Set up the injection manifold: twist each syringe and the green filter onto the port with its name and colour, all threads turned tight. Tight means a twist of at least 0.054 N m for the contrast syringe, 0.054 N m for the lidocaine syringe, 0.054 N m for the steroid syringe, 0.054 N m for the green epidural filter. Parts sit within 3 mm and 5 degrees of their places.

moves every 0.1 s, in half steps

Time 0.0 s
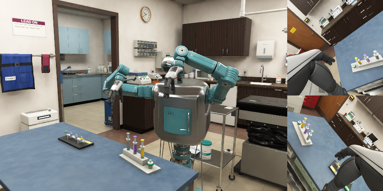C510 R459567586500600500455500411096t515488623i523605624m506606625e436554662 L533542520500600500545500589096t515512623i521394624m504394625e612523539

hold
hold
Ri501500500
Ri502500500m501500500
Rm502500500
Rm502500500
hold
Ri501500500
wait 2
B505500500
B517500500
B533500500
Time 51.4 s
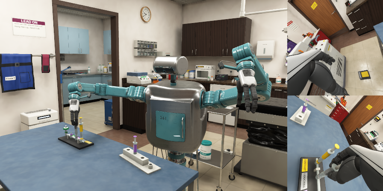C510 R401593562499600501500501400008t515534624i524558625m506556625e424556650 L594542451500600500511500599096t515512623i521394624m504394625e642536513

R500502500498604499500i499495499
R502502499499602498500
R502502499499602498500
R502502499500604500500
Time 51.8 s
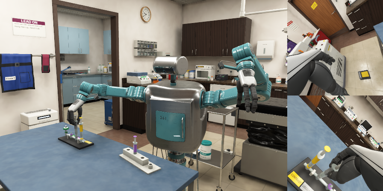C510 R401593562500600500432500426008t515534624i524558626m506556625e425558653 L594542451500600500511500599096t515512623i521394624m504394625e642536513

R502502499500608500500e487462448 Le501500502
R501502498500608500500
R501502498500608500500
R501502498500592500500
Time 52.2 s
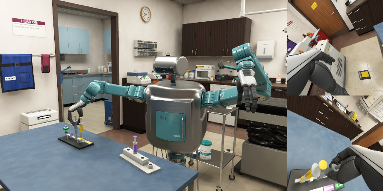C510 R401593562500600499400500494008t515534624i524558626m506556625e422550640 L594542451500600500511500599096t515512623i521394624m504394625e642536513

R501502498502568499500
R501502498502540499500
hold
hold
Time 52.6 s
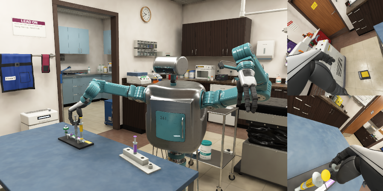C510 R401593562499600499402499518008t515534624i524558626m506556625e422546631 L594542451500600500511500599096t515512623i521394624m504394625e642536513

R501500498t502509497m500494497
R501498498501496498500t501504499i499498499m500498499
R501498498501486498500t500499500i500501500m500501500e501498510
R501500498500472500500t500499500i500501500m500501500
R501500498500440500500t500498500i500502500m500502500
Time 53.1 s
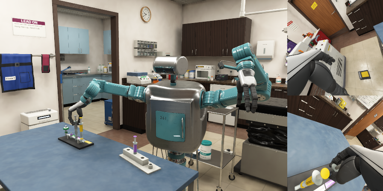C510 R401593562499600500400500508011t515533624i524559626m506558626e422547633 L594542451500600500511500599096t515512623i521394624m504394625e642536513

R500500500501408498500t500498500i500502500m500502500
R500500500502392499500t500496500i500505500m500505500
R501500502500390500500t500495500i500507500m500509499
R501500502500392500500m501508499
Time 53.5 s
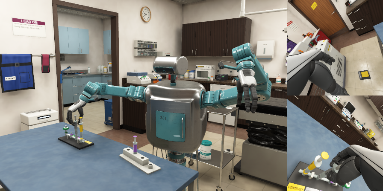C510 R401593562500600501420500440019t515529624i524564626m506563626e423555649 L594542451500600500511500599096t515512623i521394624m504394625e642536513

R499500502499394498500i500503500m501504500
R496500501499396498500
R496500501498396501500
R498502501498394501500
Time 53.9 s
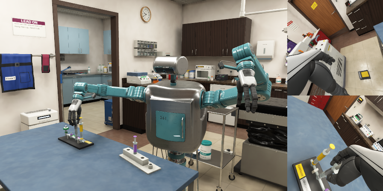C510 R401593562500600500483500401025t515527624i524567626m506567625e425558653 L594542451500600500511500599096t515512623i521394624m504394625e642536513

R499500498500394500500e487470450 Le501500502
R499498498500410500500
R499496498498430501500
R502502499498458501500
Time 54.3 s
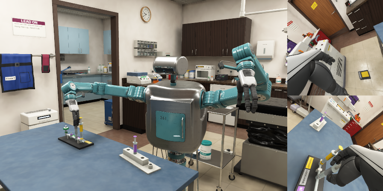C510 R401593562500600500546500411025t515527624i524567626m507567626e422553642 L594542450500600500511500599096t515512623i521394624m504394625e642536513

R500500500500482500500
R500500500
hold
hold
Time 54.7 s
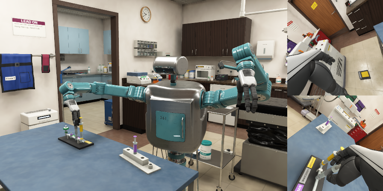C510 R401593562500600500553500415025t515527624i524567626m507567626e422552640 L594542450500600500511500599096t515512623i521394624m504394625e642536513

hold
hold
R499500502
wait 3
Rt500504500i500495500m500496500
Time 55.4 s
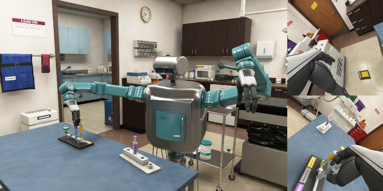C510 R400593562500600500552500415025t515527624i524567626m507567626e422552640 L594542450500600500511500599096t515512623i521394624m504394625e642536513

Rt500505500i500494500m500495500
Rt500505500i500494500m500494500
Rt500504500i500494500m500494500
Rt500504500i500494500m500494500
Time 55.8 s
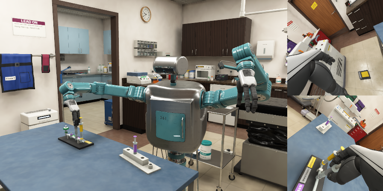C510 R400593562500600500552500415014t515532624i524560626m507561626e422552640 L594542450500600500511500599096t515512623i521394624m504394625e642536513

Rt500504500i500496500m500494500
Rt501500500m500499499
Rt501504498i499496498m500498498
Rt501508497i498494497m499496497
Ri498495498
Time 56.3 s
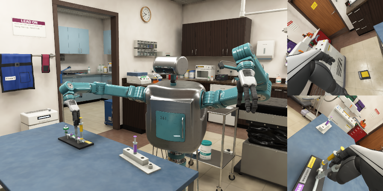C510 R401593562500600500552500415010t515533624i524558626m506558625e422552640 L594542450500600500511500599096t515512623i521394624m504394625e642536513

R501500502500506500500i499494498
R500500500500524500500
R500500500501546502500t501508498
R501500502501574502500t501509498m500496499
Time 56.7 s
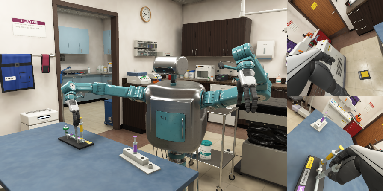C510 R401593562500600500537500407009t515534624i525558626m506558625e422554645 L594542450500600500511500599096t515512623i521394624m504394625e642536513

R501500502500596500500i498494498
R501500502500602500500t502510497i498493498m500495498
R502502499498602501500
R502502499498604501500
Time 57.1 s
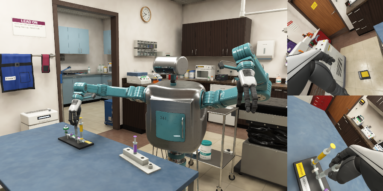C510 R401593562500600501468500405008t514535624i524558626m506558625e425558654 L594542450500600500511500599096t515512623i521394624m504394625e642536513

R502500499500606500500
R501500498500608500500e488468460 Le501500502
R501502498500608500500 Le496506495
R500500500500608500500
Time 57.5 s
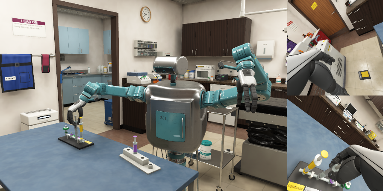C510 R401593562500600500411500454008t514535624i524558626m506557625e423553647 L594542451500600500511500599096t515512623i521394624m504394625e641536513

R499500498500602500500
R499500498500584500500
R501500498502560499500e499472442
R501500498502532499500
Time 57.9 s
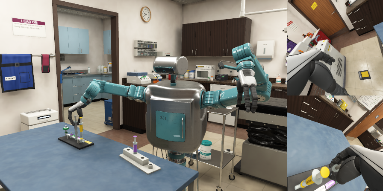C510 R401593562500600499401500513008t514534624i524557626m506557625e422546632 L594542451500600500511500599096t515512623i521394624m504394625e641537512

hold
hold
hold
Rt502507498i499495498m500497499
R500500500502498499500t501502500i500499500m500499500
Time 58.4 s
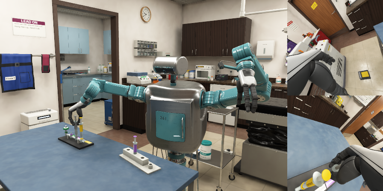C510 R401593562499600500402500518008t514534624i524557626m506557625e422545631 L594542451500600500511500599096t515512623i521394624m504394625e641537512

R500500500502488499500t500499500i500501500m500501500
R500500500499472498500t500499500i500502500m500501500
R500500500499438498500t500498500i500502500m500502500
R500500500500408500500t500497500i500502500m500503500
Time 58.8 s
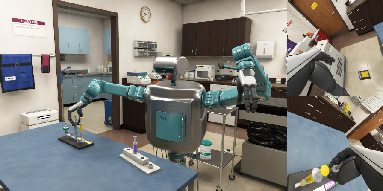C510 R401593562500600500400500495012t514532624i525559626m506559625e422548637 L594542450500600500511500599096t515512623i521394624m504394625e641537512

R501500502500394500500t500494500i500508500m500507500
R501502502500392500500t501495500m500508499
R499500502500392500500t501497500i499506500m500505500
R496500501500394500500
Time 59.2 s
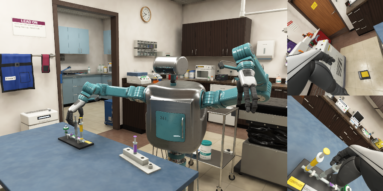C510 R401593562500600500433500426025t514527624i525567626m506567625e424557652 L594542451500600500511500599096t515512623i521394624m504394625e641537512

R498500501500396500500
R498500501500398500500m501500500
R498500501500398500500
R498500501500396500500i500500499e488468453 Le501500502
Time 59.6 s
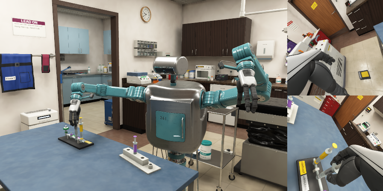C510 R401593562500600501500501400025t515527624i524567626m507567625e424557651 L594542451500600500511500599096t515512623i521394624m504394625e641537512

R499500498498408501500
R499496498498428501500
R502502499500454500500
R502500499500480500500
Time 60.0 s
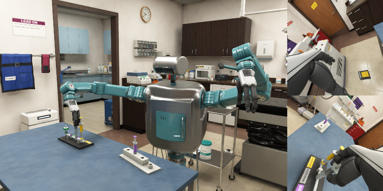C510 R400593562500600500551500414025t515527624i524567625m507567625e422552641 L594542450500600500511500599096t515512623i521394624m504394625e641537512

hold
hold
Ri500501500
Rt501504500i500497500m500495500
hold
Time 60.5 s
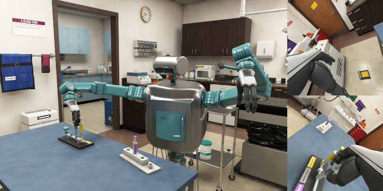C510 R401593562500600500552500415022t515529624i524566625m507565625e422552641 L594542450500600500511500599096t515512623i521394624m504394625e641537512

Rm500495500
Rt500503500i500496500m500495500
Rt500503500m500495500
Ri500496500m500495500
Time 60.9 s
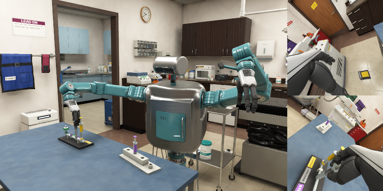C510 R401593562500600500552500415013t515532624i524562625m507559626e422552641 L594542450500600500511500599096t515512623i521394624m504394625e641537512

Rt500503501i500496501m500499500
Rt500499500i500496500
Ri500495500
Rt500501499i500497499m499498499
Rt500510498i499496499m499495498
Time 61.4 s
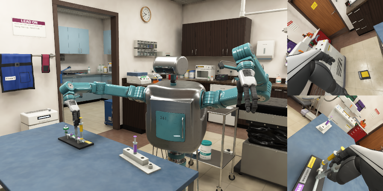C510 R401593562500600500552500415012t515532624i524558626m507559626e422552641 L594542450500600500511500599096t515512623i521394624m504394625e641537512

Rt501516496i498493498m499492497
Rm500493497
Ri499493497
R500502500500512500500
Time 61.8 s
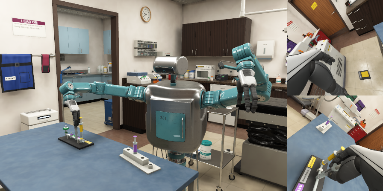C510 R401593562500600500552500414008t515534624i524558625m507558625e422552641 L594542450500600500511500599096t515512623i521394624m504394625e641537512

R500502500500530500500
R500500500500554500500t501514495
R501502502500574500500t502515495i498493498m499493497
R501502502500584500500t502516494i498492497m499492496
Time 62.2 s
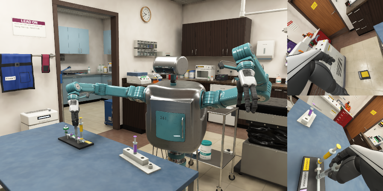C510 R401593562500600500512500401008t515535624i524558625m506558625e423555649 L594542451500600500511500599096t515512623i521394624m504394625e641537512

R500502500500586500500t502517494i498491497m499491496
R500502500499588498500
R502500499499588498500t502517494
R502500499500588500500
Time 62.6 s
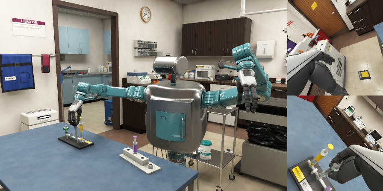C510 R401593562500600500451500413008t515535624i524558625m506558625e425558654 L594542451500600500511500599096t515512623i521394624m504394625e641537512

R499502498500588500500
R499500498500582500500e490476465
R499500498500570500500
R499500498500562500500e492470461 Le501498502
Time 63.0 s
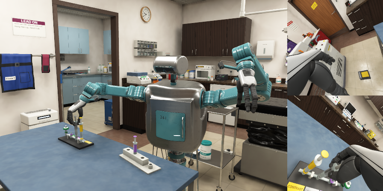C510 R401593562500600500412500452007t515535624i524558625m506557625e423555648 L594542451500600500511500599096t515512623i521394624m504394625e641536512

R499500498500560500500
R499500498500560500500
R499500498500558500500
R499500498499558498500e497472449
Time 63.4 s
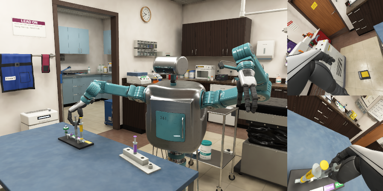C510 R401593562500600500400500493007t513535624i524557625m506558625e422549639 L594542451500600500511500599096t515512623i521394624m504394625e641536513

R499500498499558498500
R500500500500544500500
R500500500500522500500t505515495i498493497m500492496
R500500500500506500500t506515495
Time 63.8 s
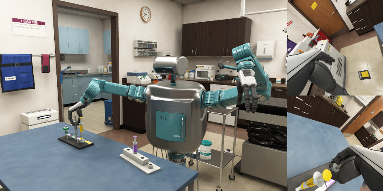C510 R401593562500600500402500518007t512535624i524557625m506558625e422545631 L594542450500600500511500599096t515512623i521394624m504394625e641536513

Rt507517494m500491496
hold
Rt503508498i499496499m500495498
Rt499500500i500499500m499500500
R500500500500496500500t500499500i500501500m500501500
R500500500500490500500t500498500i500502500m500502500
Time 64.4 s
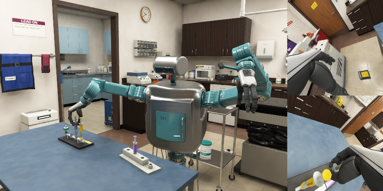C510 R401593562500600500401500516011t512533624i525558625m506560626e422545631 L594542450500600500511500599096t515512623i521394624m504394625e641536513

R500498500500478500500t501498500i500503500m500502500
R500496500500466500500t500497500i500503500m500503500
R500484500500468500500t501492500i500510500m500510500
R500466500t502489500i500512500m500512500
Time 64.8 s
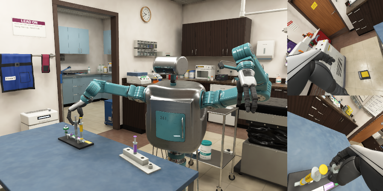C510 R401591562500600500400500496022t513528624i525564625m506566626e422547636 L594542451500600500511500599096t515512623i521394624m504394625e641536513

R500442500i499511500e505476503
R502420499
R514412492500496500500t501498500m500501500
R535418479500492500500
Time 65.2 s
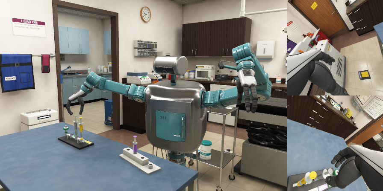C510 R403575561500600500400500494037t514521624i524573625m506573626e423542635 L594542451500600500511500599096t515512623i521394624m504394625e642536513

R564446462500486500500
R590482446500480500500e510464455
R605508438500476500500e511468447
R610516434500474500500e515468437
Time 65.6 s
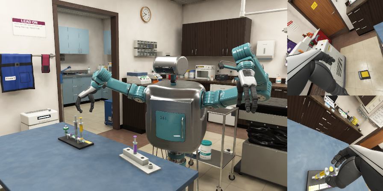C510 R422571549499600500402499479037t515521624i524573625m506573626e425534626 L594542450500600500511500599096t515512623i521394624m504394625e642536513

R610520434500474500500
R610518436499476498500
R610520436499476498500
R610520434499476498500e534476419
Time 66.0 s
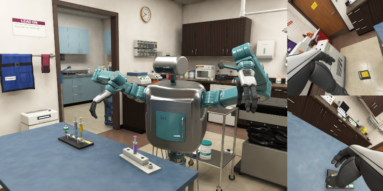C510 R446576536500600500408500462037t515521624i524573625m506573626e429529610 L594542451500600500511500599096t515512623i521394624m504394625e642536513

R610518434499474498500e541476419
R608516436500474500500
R608518436500476500500
R608520435499476498500
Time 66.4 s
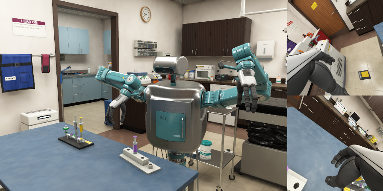C510 R469579522499600500416500446037t515521624i524573625m506573626e439526592 L594542451500600500511500599096t515512623i521394624m504394625e642536513

R605520438499476498500e559498424
R599518441499476498500e560498434
R578520454498482501500
R552526470498488501500
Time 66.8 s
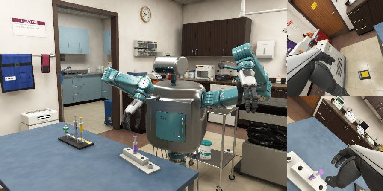C510 R488584511499600500425500434037t515521624i524573625m506573626e451526577 L594542450500600500511500599096t515512623i521394624m504394625e641537512

R525522484
R509510495499498498500
R502502499
hold
Rt500501500m500499499
